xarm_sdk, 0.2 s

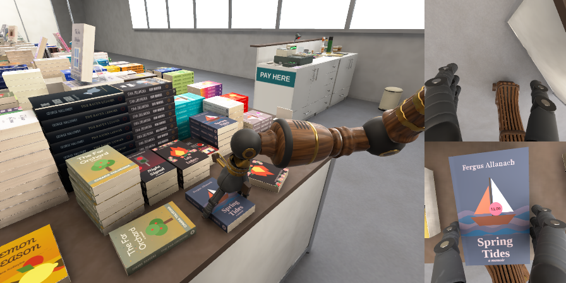R 454 -472 25, 21 -18 -96, -71 -70 -3, 126, tips 0 -75 145, 23 72 147, 0 72 147, -23 72 147. L 699 236 131, 0 0 -100, 0 -100 0, 126, tips 0 76 145, 23 -74 147, 0 -74 147, -23 -74 147. Camera 463 63 510, 4 -89 -46, -100 -4 -1
right.set_servo_cartesian([453.9, -471.5, 24.7, -178.3, -16.1, -45.8])
right.set_gripper_position(850)
right.move_thumb(0.0, -74.6, 145.1)
right.move_index(23.0, 72.1, 146.7)
right.move_middle(0.0, 72.4, 146.6)
right.move_ring(-23.0, 72.3, 146.7)
left.set_servo_cartesian([698.7, 236.2, 130.9, -180.0, 0.0, 0.0])
left.set_gripper_position(850)
left.move_thumb(0.0, 75.8, 144.9)
left.move_index(23.0, -74.1, 146.5)
left.move_middle(0.0, -74.1, 146.5)
left.move_ring(-23.0, -74.1, 146.5)

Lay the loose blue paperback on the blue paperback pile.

right.set_servo_cartesian([453.9, -471.7, 24.1, -178.4, -16.2, -45.8])
right.set_gripper_position(819)
right.move_thumb(0.0, -73.2, 145.1)
right.move_index(23.0, 65.7, 146.7)
right.move_middle(0.0, 65.9, 146.7)
right.move_ring(-23.0, 66.6, 146.6)
left.set_servo_cartesian([698.8, 236.4, 130.9, -180.0, 0.1, 0.0])
